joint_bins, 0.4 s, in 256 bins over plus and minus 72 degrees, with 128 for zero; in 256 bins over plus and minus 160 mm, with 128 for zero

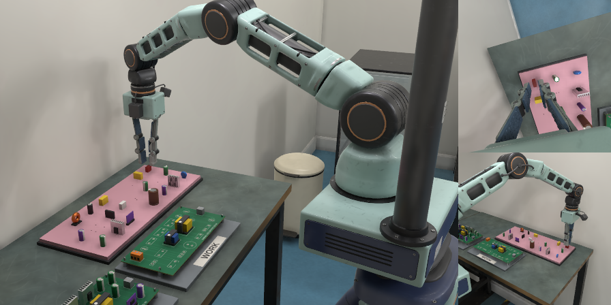R joints 3 61 -13 57 13 63 66, 678 -98 45, 0 0 -100, -99 -15 0, 21. Torso joints 355. Base. Camera -236 931 630, 49 -78 -39, -85 -53 0

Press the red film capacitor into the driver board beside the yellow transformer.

128 129 128 127 128 128 128 39 128 128 128 128
